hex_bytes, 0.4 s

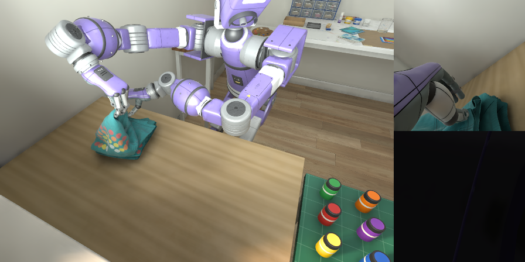R -230 395 534, -2 100 1, 92 2 -40, 0, tips 14 33 124, 21 48 125, 5 49 127, -13 48 122. L -292 537 702, -50 84 -23, 86 50 -5, 20, tips 15 -29 124, 21 -64 125, 4 -65 125, -13 -65 121. Base. Camera 1404, 0 67 74, 100 1 0

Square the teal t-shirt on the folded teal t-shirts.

800800800800800800FFF8008008008008008008008008008008008008647FC6C17D27FF7EBCAE800800800800800800800800800800800800800800800
